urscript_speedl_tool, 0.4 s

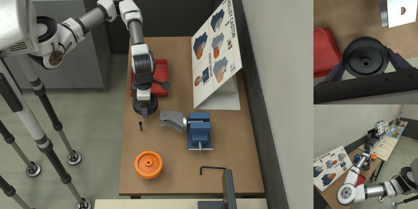R -72 1062 768, -1 100 -1, 0 -1 -100, 100. Camera 1150, -2 81 58, 100 3 0

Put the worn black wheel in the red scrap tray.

speedl(in_tool([0.011, -0.234, -0.004, 0.00, 0.00, 0.00]), a=5)
rq_move(58)
